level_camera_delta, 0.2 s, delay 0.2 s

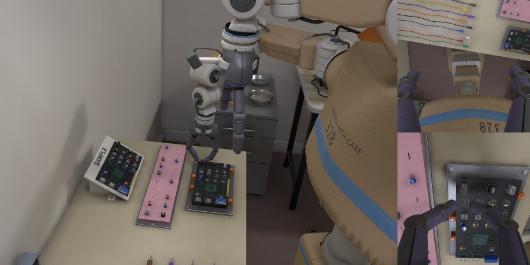R 55 784 1069, 1 100 0, 99 -1 -10, 16, tips 0 -17 146, 0 15 147. L 81 378 629, 0 100 0, -11 0 99, 126, tips 0 75 146, 0 -74 147. Base. Camera 848, 3 54 84, 100 -6 0

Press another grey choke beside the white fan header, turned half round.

R396504473500500500505t500499500i500503500 L499500500500500500500 B500500500
